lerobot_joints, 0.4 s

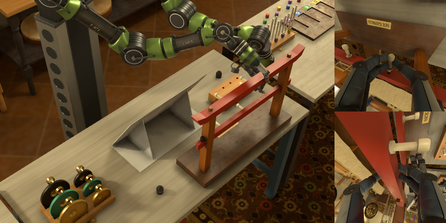R joints -33 39 70 -39 -56 -111, 740 136 367, 46 28 -84, -86 39 -34, 33, tips 0 -25 145, 12 25 146, -12 25 146. L joints 3 35 63 -16 -82 -100, 714 225 223, 15 -38 -91, 23 91 -34, 5, tips 0 12 146, 12 -12 147, -12 -9 147. Torso joints 693. Base. Camera 1161 -1202 1587, -37 58 -72, 84 54 1
{"right_j1.pos": -33.3, "right_j2.pos": 38.9, "right_j3.pos": 70.1, "right_j4.pos": -39.2, "right_j5.pos": -56.3, "right_j6.pos": -111.1, "right_grip.pos": 26, "right_thumb_x.pos": 0.0, "right_thumb_y.pos": -25.4, "right_thumb_z.pos": 144.7, "right_index_x.pos": 11.5, "right_index_y.pos": 24.9, "right_index_z.pos": 146.1, "right_middle_x.pos": -11.5, "right_middle_y.pos": 25.1, "right_middle_z.pos": 146.2, "left_j1.pos": 3.2, "left_j2.pos": 35.1, "left_j3.pos": 63.0, "left_j4.pos": -15.9, "left_j5.pos": -82.0, "left_j6.pos": -100.3, "left_grip.pos": 4, "left_thumb_x.pos": 0.0, "left_thumb_y.pos": 11.5, "left_thumb_z.pos": 145.6, "left_index_x.pos": 11.5, "left_index_y.pos": -11.6, "left_index_z.pos": 146.7, "left_middle_x.pos": -11.5, "left_middle_y.pos": -9.3, "left_middle_z.pos": 146.7, "t1.pos": 693.3, "forward.pos": 0.0, "left.pos": 0.0, "turn_left.pos": 0.0}

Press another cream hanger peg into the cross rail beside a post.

{"right_j1.pos": -33.4, "right_j2.pos": 38.9, "right_j3.pos": 70.1, "right_j4.pos": -39.4, "right_j5.pos": -56.3, "right_j6.pos": -111.0, "right_grip.pos": 14, "right_thumb_x.pos": 0.0, "right_thumb_y.pos": -16.2, "right_thumb_z.pos": 141.9, "right_index_x.pos": 11.5, "right_index_y.pos": 16.4, "right_index_z.pos": 144.0, "right_middle_x.pos": -11.5, "right_middle_y.pos": 17.5, "right_middle_z.pos": 144.3, "left_j1.pos": 3.0, "left_j2.pos": 36.9, "left_j3.pos": 60.1, "left_j4.pos": -16.1, "left_j5.pos": -81.0, "left_j6.pos": -99.5, "left_grip.pos": 0, "left_thumb_x.pos": 0.0, "left_thumb_y.pos": 2.1, "left_thumb_z.pos": 142.1, "left_index_x.pos": 11.5, "left_index_y.pos": -2.7, "left_index_z.pos": 143.1, "left_middle_x.pos": -11.5, "left_middle_y.pos": -1.4, "left_middle_z.pos": 143.4, "t1.pos": 693.3, "forward.pos": 0.1, "left.pos": 0.1, "turn_left.pos": 0.0}
